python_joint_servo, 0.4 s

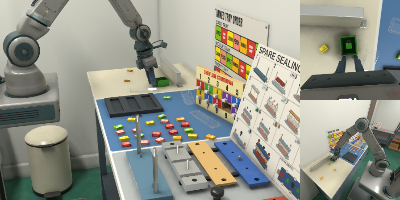R joints -13 36 0 112 -3 19 7, 564 111 21, 21 3 -98, 14 -99 0, 25. Torso joints 505. Base. Camera 206 -1472 558, 20 91 -36, 97 -22 -3
arm.servo_j([-0.232, 0.632, -0.008, 1.962, -0.046, 0.336, 0.127])
arm.gripper.move(0.025)
torso.move(0.505)
base.move(0.000, 0.000, 0.000)

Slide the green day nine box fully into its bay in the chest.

arm.servo_j([-0.231, 0.649, -0.008, 1.957, -0.047, 0.323, 0.127])
